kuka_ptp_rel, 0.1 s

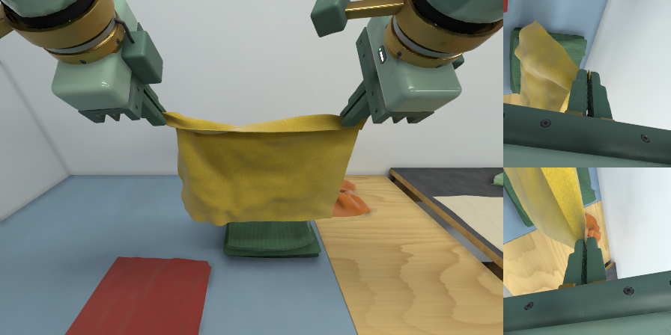R joints 150 40 -93 117 -119 109 -48, 470 -149 1232, 67 0 -75, 75 0 67, 3. L joints 131 37 -69 117 138 -136 44, 468 142 1235, 67 0 -75, 74 9 66, 4. Torso joints 255. Base. Head 0 31. Camera 191 0 1312, 85 0 -52, 0 -100 0

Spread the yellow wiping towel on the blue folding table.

R: PTP_REL {A1 0.10, A2 0.16, A3 0.06, A4 0.18, A5 0.05, A6 0.07, A7 0.01}
R: GRIP(4.7)
L: PTP_REL {A1 0.23, A2 -0.08, A3 -0.09, A4 0.06, A5 0.15, A6 0.00, A7 0.18}
L: GRIP(6.1)
SET_base({forward -0.1, left 2.0, turn_left -0.01})
